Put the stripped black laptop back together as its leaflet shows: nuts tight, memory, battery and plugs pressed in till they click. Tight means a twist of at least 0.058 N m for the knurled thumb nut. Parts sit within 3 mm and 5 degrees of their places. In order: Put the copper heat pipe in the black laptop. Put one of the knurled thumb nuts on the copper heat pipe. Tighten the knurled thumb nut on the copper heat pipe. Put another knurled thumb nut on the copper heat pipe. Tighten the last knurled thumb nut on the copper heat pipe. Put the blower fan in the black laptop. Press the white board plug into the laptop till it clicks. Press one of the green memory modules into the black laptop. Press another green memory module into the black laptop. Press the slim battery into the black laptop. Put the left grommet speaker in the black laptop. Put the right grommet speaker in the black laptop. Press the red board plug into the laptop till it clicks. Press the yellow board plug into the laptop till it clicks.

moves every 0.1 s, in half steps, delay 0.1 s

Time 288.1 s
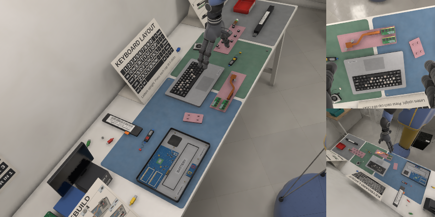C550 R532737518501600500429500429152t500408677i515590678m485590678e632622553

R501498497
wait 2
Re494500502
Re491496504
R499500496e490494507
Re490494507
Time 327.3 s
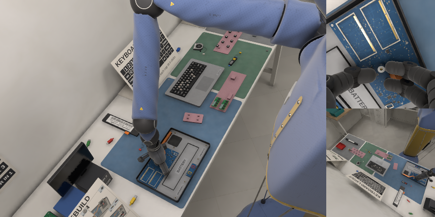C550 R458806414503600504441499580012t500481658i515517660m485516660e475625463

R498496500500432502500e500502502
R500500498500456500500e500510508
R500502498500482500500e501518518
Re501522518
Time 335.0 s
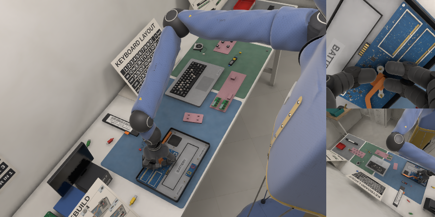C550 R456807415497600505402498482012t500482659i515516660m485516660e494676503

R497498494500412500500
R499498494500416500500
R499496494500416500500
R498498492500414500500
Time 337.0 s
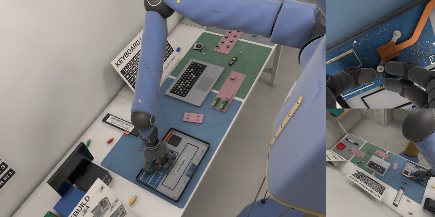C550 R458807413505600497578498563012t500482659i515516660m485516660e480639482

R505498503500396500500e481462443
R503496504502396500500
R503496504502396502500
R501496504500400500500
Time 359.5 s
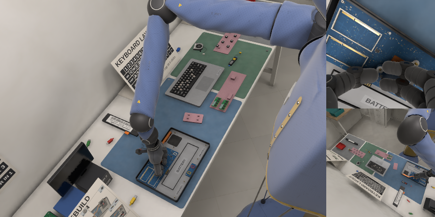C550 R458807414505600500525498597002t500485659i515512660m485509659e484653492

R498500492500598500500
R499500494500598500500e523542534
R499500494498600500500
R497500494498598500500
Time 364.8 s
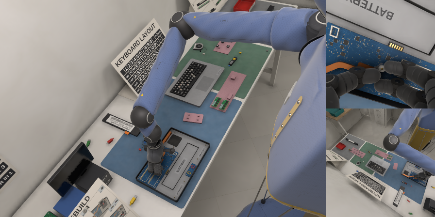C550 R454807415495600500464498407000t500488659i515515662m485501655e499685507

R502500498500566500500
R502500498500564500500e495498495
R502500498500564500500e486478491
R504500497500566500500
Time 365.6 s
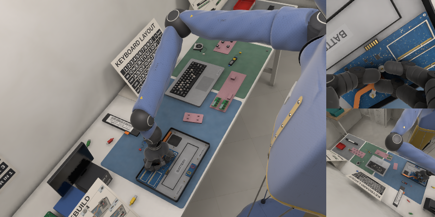C550 R456807416497600505403498477000t500488659i515515662m485501655e495679504

R499500496500532500500
R499500496500516500500
hold
hold
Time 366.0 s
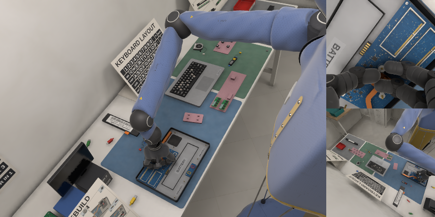C550 R457807416498600505400498496000t500488659i515515662m485501655e495681504

Rt500511494i500487494m500497499
Rt500502499i500498499m500499500
Rt500499500i500501500m500501500
Rt500497500i500503500m500503500
Rt500496500i500505501m500504500
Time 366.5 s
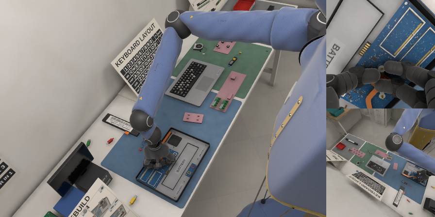C550 R456807416498600505400498496000t500487659i515514661m485501656e495681504

Rt500494500i500507500m500510501
Ri500502499m500512503
Rm500511503
Ri500498499m500507503
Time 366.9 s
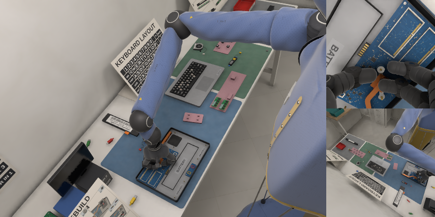C550 R456808416498600505400498497012t500481659i515520661m485511657e495681504

Ri500498499m500504502
R500496498
R500492498e498492498
R502490498
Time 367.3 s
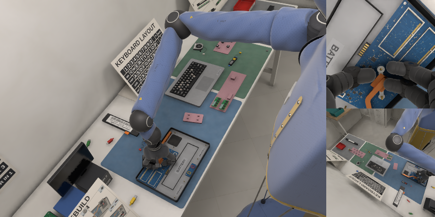C550 R456807416498600505400498497014t500480659i515518660m485517660e495680503

R502486498
R502488498
R502492498
R502496498
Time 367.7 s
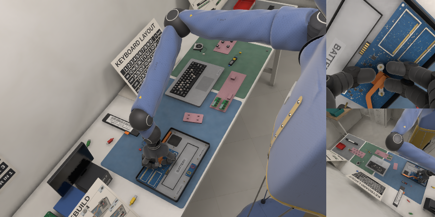C550 R456805416498600505400498497014t500480659i515518660m485517660e495679504

hold
hold
R502480498t500498500i500502500m500503501
R504460501e493454503
R519452523502490500500m500502500e500424522
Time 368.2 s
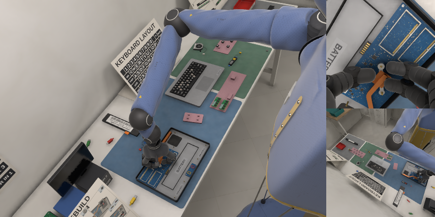C550 R456803416498600505400498497016t500480659i515519660m485518660e494674504

R540456547502478500500e531452553
R562472576500466500500
R578492595500458500500
R583498602500456500500
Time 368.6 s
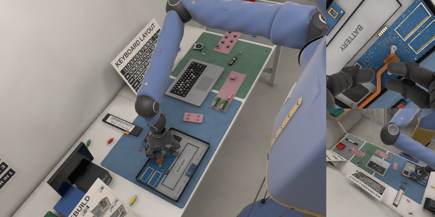C550 R466795429496600505403497477018t500479659i515520660m485519660e506666520

R583500600500456500500e605482600
R582498598500456500500e612480592
R582496596500456500500e621484587
R584498596500456500500e632488584
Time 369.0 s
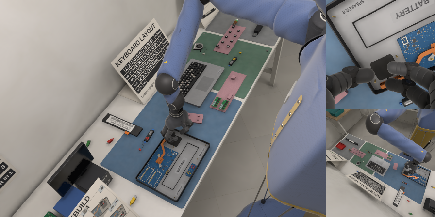C550 R484795452494600503416497446018t500479659i515520660m485519660e530662541

R584498598500454500500e642486578
R582498596500456500500e643486566
R581498592502458500500e646486561
R581498590502458500500e652492550
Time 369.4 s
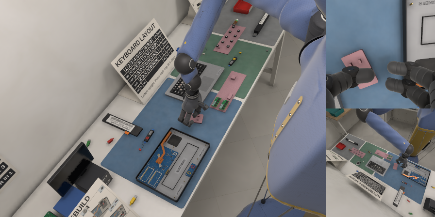C550 R502795474493600500439496421018t500479659i515520660m485519660e562659557

R581498592500458500500e658488539
R583498592500456498500e661490532
R583496590500456500500e661490520
R585498591502456500500e659494510
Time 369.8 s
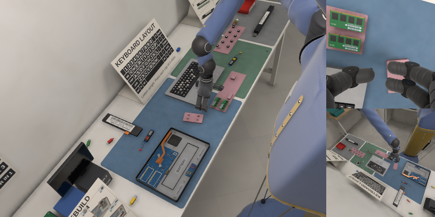C550 R520795494494600497469495405018t500479659i515520660m485519660e597656565

R585498593502456500500e659496502
R587498593500456500500e653496489
R587498593500456500500e647498482
R589498593502454498500
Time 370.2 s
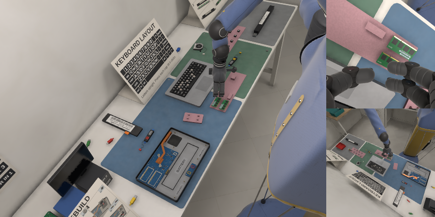C550 R540795516495600494502494400018t500479659i515520660m485519660e632655563

R589498593502454498500
R589498593502456498500
R589496591502456500500
R591496590502454500500
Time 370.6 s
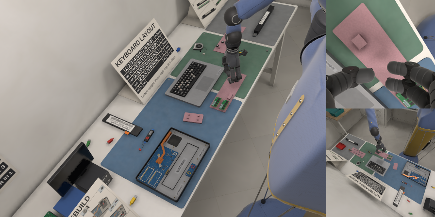C550 R559795537497600492536494407018t500479659i515520660m485519660e658657556

R593498590502454498500
R593498590502456498500e569506466
R590498588502456498500e561512468
R592498588502454498500
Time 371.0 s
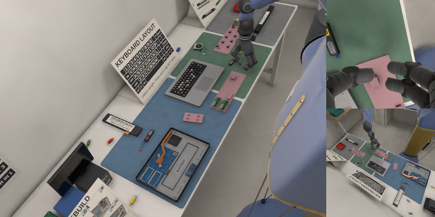C550 R577795555500600491563493422018t500479659i515520660m485519660e672657550

R592498588504454497500
R594496588504456497500e535496479
R592496586502456498500e527500482
R592498586502456498500e522496486
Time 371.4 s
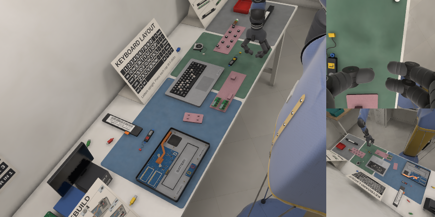C550 R600795578504600492587493452018t500479659i515520660m485519660e684658542

R591502582504456497500e511492494
R574520565504464497500
R546542540502478498500
R520548519502488500500
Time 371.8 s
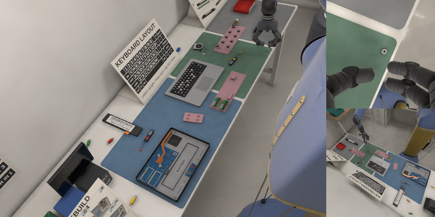C550 R618799594506600493598493479018t500479659i515520660m485519660e685656542

R505540505
R500522498
R499506496
hold
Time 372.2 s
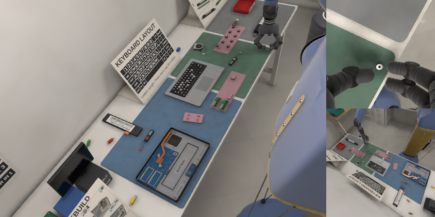C550 R620807596507600494598492482018t500479659i515520660m485519660e682656544

hold
hold
hold
R498496498
hold
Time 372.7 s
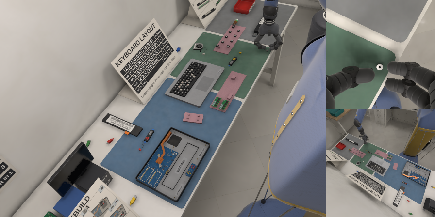C550 R620807596506600494598493482018t500479659i515520660m485519660e682656544

hold
R502508489
R501518485
R500518490
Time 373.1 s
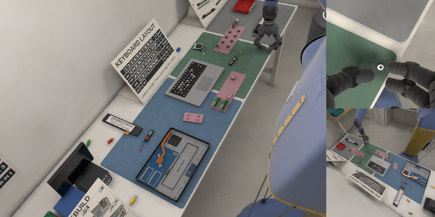C550 R619809595507600494598492482018t500479659i515520660m485519660e681656544

R501514494
hold
hold
R502496498
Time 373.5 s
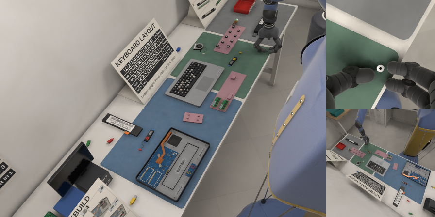C550 R619811594507600494598492482018t500479659i515520660m485519660e680656545

hold
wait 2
Rt500506500i500495500m500495500
hold
Ri500495500m500495500
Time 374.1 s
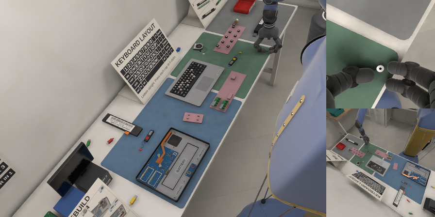C550 R619811594506600494598493482014t500481659i515518660m485517660e680656545

Rt500504500i500494500m500495500
Rt500503500i500495500m500495500
Rt500504500i500494500m500495500
Rt500499499i500499499m500495500
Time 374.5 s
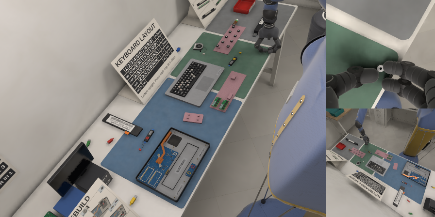C550 R619811594506600494598493482004t500486659i515513661m485512660e680656545

Rt500501498i500498498m500500499
Rt500503497i500496497m500500499
Ri500497498
R502494498m500499499
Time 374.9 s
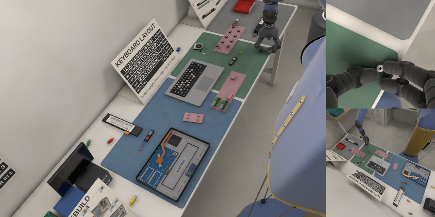C550 R619811594506600494598493482003t500485659i515512660m485509659e680656545

R502488498
R499482496
R499476496i500496498
R502480498
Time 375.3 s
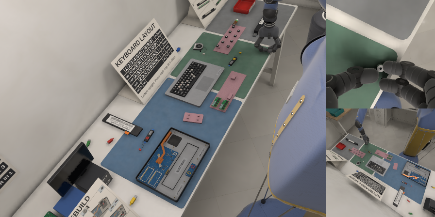C550 R619809594506600494598493482002t500486659i515513660m485508659e682656544

hold
hold
R502496498
hold
R502488498
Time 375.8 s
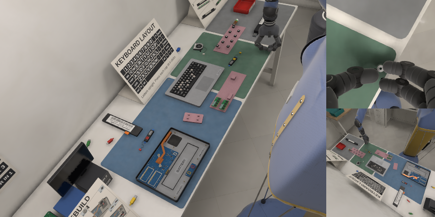C550 R619807594506600494598493482002t500486659i515513660m485508659e682656544

R500472498
R494454489500498500500
R481438477500492498500e514498489
R459446457500482498500e504504497
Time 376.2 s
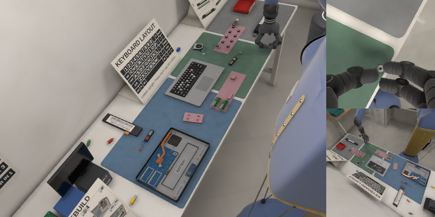C550 R618801593507600494598493484002t500486659i515513660m485508659e686655541

R431470430500472500500e484500511
R414490415500466500500e466500523
R409496410500464498500e455502529
R409498410500462498500e447504533
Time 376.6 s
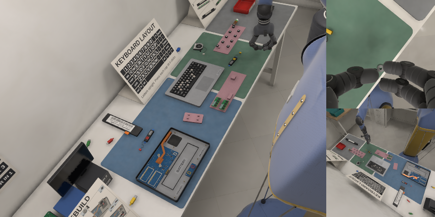C550 R606795580508600496600493502002t500486659i515513660m485508659e684655543

R409498410498462500500
R411496409498464500500
R413496411498464500500
R411496409498462500500
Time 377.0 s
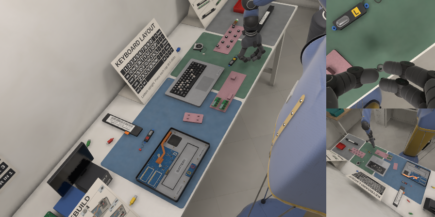C550 R583795558509600499594492533002t500486659i515513660m485508659e667655552

R411498407498462500500
R411498407500464500500
R411496409500464500500
R411496409498464502500e390506530
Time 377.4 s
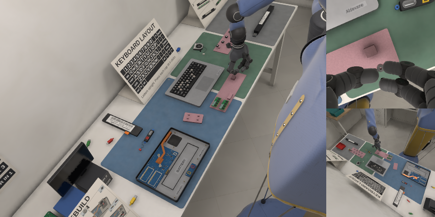C550 R566795541510600501582491556002t500486659i515513660m485508659e650657558

R413498409498464500500e379506526
R411496411500462500500e370506521
R413498409500462500500e370510515
R413496409498464500500e369512505
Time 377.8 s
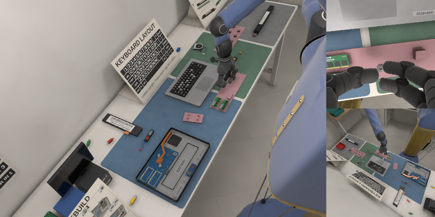C550 R546795521509600504563491577002t500486659i515513660m485508659e621658564

R413496409498464500500e363512496
R413496409500462500500e362508492
R413496409500462500500e362512482
R413496409500464500500e364512473
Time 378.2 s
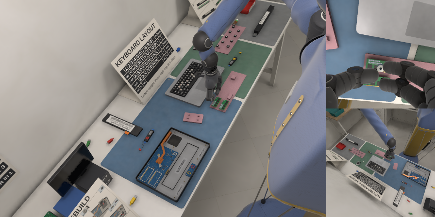C550 R524795499507600506535492593002t500486659i515513660m485508659e581661562

R413498409498464502500e369508464
R411496411498464502500
R413496411500464500500
R413496409500462500500
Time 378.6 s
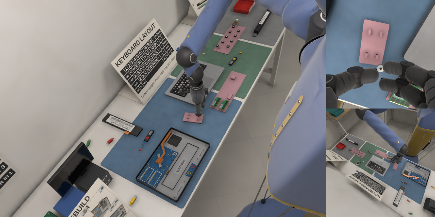C550 R507795482505600507511492599002t500486659i515513660m485508659e557662555

R411498409500462502500
R413496409500464502500e392506436
R415496411500464502500e397498432
R413496411500462502500
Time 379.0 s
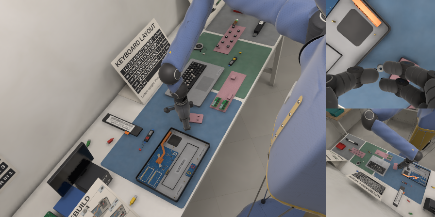C550 R485795460503600509479492597002t500486659i515513660m485508659e524664536

R413496411500462500500
R416498412498464500500
R416500412498464502500
R429510426500470502500e431488428
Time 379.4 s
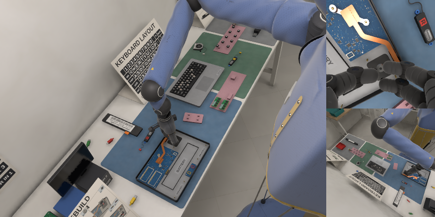C550 R468795443501600509455493589002t500486659i515513660m485508659e509665523

R449530447500480502500e440480432
R470538469500488502500e465500456
R492536489
R502524500
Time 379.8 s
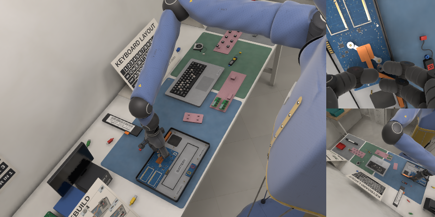C550 R456801431500600510440492580002t500486659i515513660m485508659e496663508

R504510501498500502500
hold
hold
R501498496
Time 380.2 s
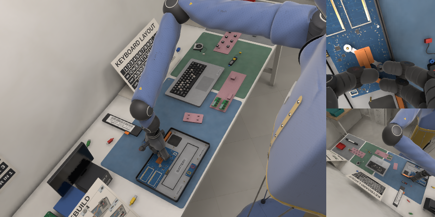C550 R456805431499600509440492580002t500486659i515513660m485508659e496665508

hold
hold
R504498499
R506498497
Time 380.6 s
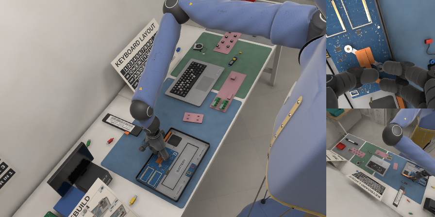C550 R456805430499600509440492580002t500486659i515513660m485508659e496665508

R504498497
hold
hold
R500500498
R500502498
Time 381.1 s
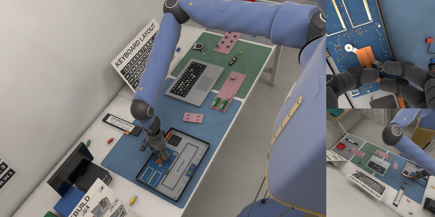C550 R456805431499600509440492580002t500486659i515513660m485508659e496666509

R502504498
R502504498
R502504498
R502504498
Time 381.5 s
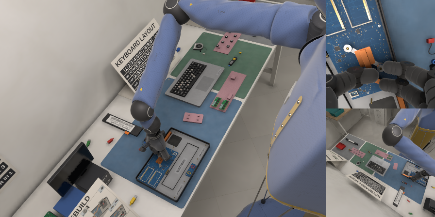C550 R456806431499600509440492580002t500486659i515513660m485508659e496667508

R502502498
Rt500502499i500495497
hold
hold
R501500496500522498500
